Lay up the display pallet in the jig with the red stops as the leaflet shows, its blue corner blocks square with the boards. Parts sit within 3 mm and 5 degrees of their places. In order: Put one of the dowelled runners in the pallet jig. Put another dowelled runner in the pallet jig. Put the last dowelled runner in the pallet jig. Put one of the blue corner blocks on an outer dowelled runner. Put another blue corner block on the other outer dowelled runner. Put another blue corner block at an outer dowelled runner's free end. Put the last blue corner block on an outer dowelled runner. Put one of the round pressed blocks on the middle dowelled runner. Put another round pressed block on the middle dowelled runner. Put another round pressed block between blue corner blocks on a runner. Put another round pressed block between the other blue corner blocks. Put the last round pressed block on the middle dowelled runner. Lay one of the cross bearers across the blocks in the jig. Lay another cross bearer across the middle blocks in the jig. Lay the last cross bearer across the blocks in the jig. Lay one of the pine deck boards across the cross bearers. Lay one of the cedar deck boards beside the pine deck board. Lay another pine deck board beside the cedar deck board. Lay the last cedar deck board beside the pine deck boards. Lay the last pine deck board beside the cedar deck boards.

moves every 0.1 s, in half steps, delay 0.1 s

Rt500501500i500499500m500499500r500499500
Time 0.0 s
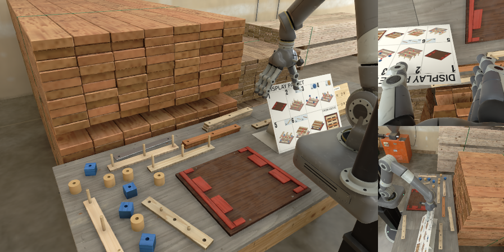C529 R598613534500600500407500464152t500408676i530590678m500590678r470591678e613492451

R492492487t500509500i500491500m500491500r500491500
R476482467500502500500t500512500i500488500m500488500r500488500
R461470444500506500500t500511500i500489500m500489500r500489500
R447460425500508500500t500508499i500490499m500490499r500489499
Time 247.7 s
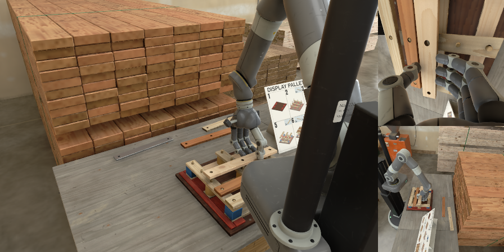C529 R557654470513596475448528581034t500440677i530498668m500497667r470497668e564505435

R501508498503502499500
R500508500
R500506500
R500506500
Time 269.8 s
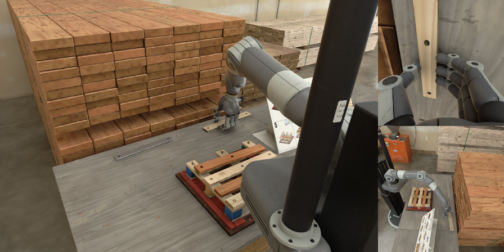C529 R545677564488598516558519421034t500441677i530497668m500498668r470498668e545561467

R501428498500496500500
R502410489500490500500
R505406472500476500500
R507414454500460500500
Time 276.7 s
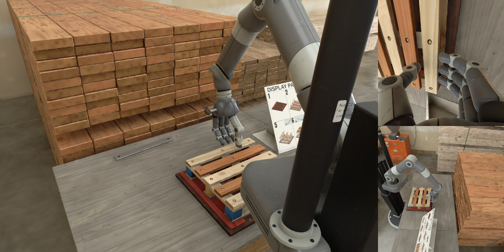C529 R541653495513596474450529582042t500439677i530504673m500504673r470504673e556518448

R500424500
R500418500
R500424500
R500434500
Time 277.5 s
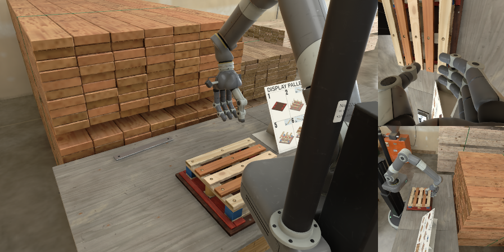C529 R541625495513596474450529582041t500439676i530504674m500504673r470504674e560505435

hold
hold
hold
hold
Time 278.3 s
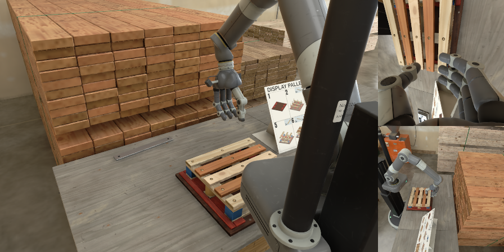C529 R541625495514596474450529581041t500439676i530504674m500504673r470504674e560505435

hold
hold
hold
hold
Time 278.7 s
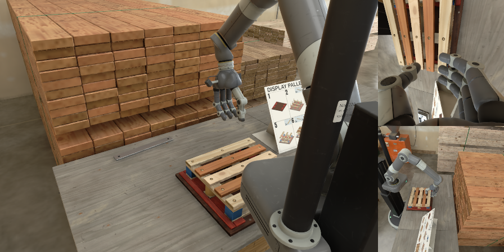C529 R541625495514596474450529581041t500439676i530504674m500504673r470504674e560505435

done
